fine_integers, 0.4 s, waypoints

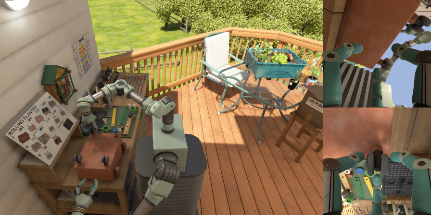R 551 -299 999, -2 -3 -100, 79 -61 1, 56, tips 0 -36 147, 31 18 146, -31 18 146. L 499 80 902, -12 -99 -1, 86 -10 50, 62, tips 0 39 147, 34 -19 146, -34 -19 146. Base. Camera 110 756 1999, -5 -79 -61, -100 6 1
55147,-29907,99897,27993,13794,-446,5585,0,-3592,14691,3100,1848,14627,-3095,1790,14634,49851,8002,90171,14771,7388,-9015,6180,0,3904,14654,3366,-1940,14620,-3365,-1936,14620,0,0,0

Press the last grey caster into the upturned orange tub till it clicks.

55147,-29907,102897,28052,13833,-375,5795,0,-3692,14594,3200,1849,14627,-3194,1890,14635,49831,7983,90179,14841,7372,-8954,6212,0,3878,14648,3355,-1954,14643,-3357,-1953,14643,17,60,4
